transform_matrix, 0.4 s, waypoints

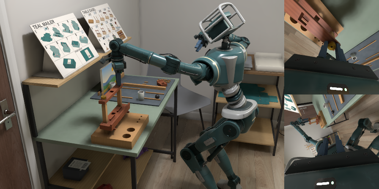R 300 -156 279, 1 87 -50, 1 -50 -87, 24. L 359 618 253, 1 0 -100, 79 -61 1, 25. Base. Camera -709 1743 835, 58 -72 -39, -79 -62 -3
right matrix: 1.000 0.009 0.010 0.300 -0.005 -0.499 0.866 -0.156 0.013 -0.866 -0.499 0.279; gripper: 0.024
left matrix: 0.610 0.792 0.009 0.359 0.792 -0.610 -0.004 0.618 0.003 0.009 -1.000 0.253; gripper: 0.025
base: 0.000 0.000 0.000

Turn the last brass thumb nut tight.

right matrix: 1.000 0.008 0.010 0.300 -0.005 -0.500 0.866 -0.156 0.012 -0.866 -0.500 0.279
left matrix: 0.747 0.665 0.009 0.358 0.665 -0.747 -0.006 0.618 0.003 0.010 -1.000 0.253; gripper: 0.000
